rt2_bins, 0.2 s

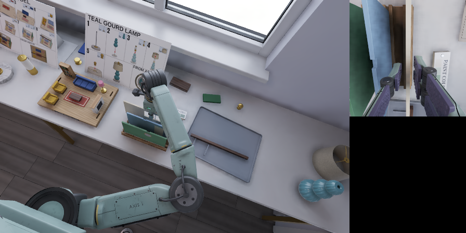R 685 -86 127, 1 0 -100, 100 1 1, 20. Base. Camera 322 -220 911, 44 4 -90, 34 -93 12

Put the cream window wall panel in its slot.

0 128 128 128 128 128 128 255 128 128 128
